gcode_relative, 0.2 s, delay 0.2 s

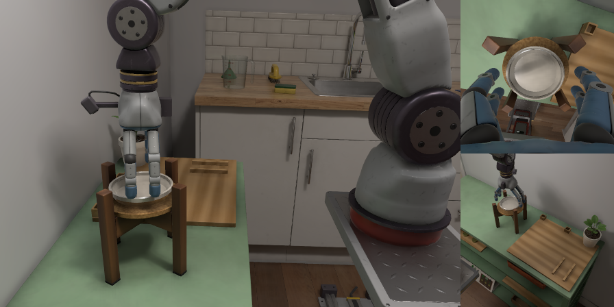R 752 7 178, 3 -1 -100, 26 -97 1, 123, tips 19 -69 146, 18 69 147, -18 69 147, -18 -70 146. Camera 599 613 451, 0 -93 -36, -100 -1 3

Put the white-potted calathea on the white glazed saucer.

G91 G1 X2.4 Y-30.3 Z15.1 A-1.4 B-8.5 C-1.6 S123.0
M100 (index) 0.0 1.6 0.1
M100 (middle) 0.0 1.1 -0.1
